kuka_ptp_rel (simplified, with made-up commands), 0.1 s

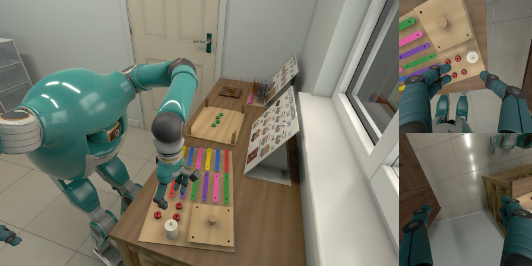R joints 117 122 -67 111 113 -104 -69, 365 -468 251, 0 1 -100, 0 100 1, 126, tips 0 -75 146, 12 74 147, -12 74 147. L joints 141 24 -95 65 -62 84 -23, 530 -97 166, -1 0 -100, 0 -100 0, 53, tips 0 36 146, 12 -34 146, -12 -34 146. Torso joints 344. Base. Camera 789 -412 666, -40 72 -57, 86 51 3

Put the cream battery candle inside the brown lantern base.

R: PTP_REL {A1 -0.01, A2 0.04, A3 -0.02, A4 -0.01, A5 0.00, A6 0.02, A7 -0.05}
L: PTP_REL {A1 -1.71, A2 -1.86, A3 -0.58, A4 -1.38, A5 -1.03, A6 -1.44, A7 0.03}
L: GRIP(54.3)
